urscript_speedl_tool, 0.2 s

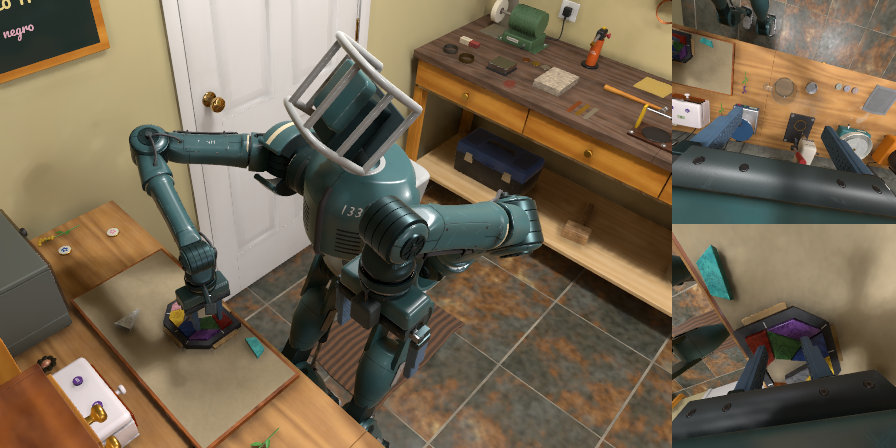R -259 1095 837, 0 100 -1, -80 -1 -60, 47. L 82 645 464, 0 100 0, 72 0 -70, 110. Base. Camera 1161, 3 68 73, 100 -4 0

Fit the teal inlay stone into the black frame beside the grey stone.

speedl(in_tool([0.186, -0.110, -0.008, 0.00, 0.00, 0.00]), a=5) # right
rq_move(156) # right
speedl(in_tool([0.000, 0.000, 0.000, 0.00, 0.00, 0.00]), a=5) # left
rq_move(0) # left
set_base([0.000, 0.000, 0.00])
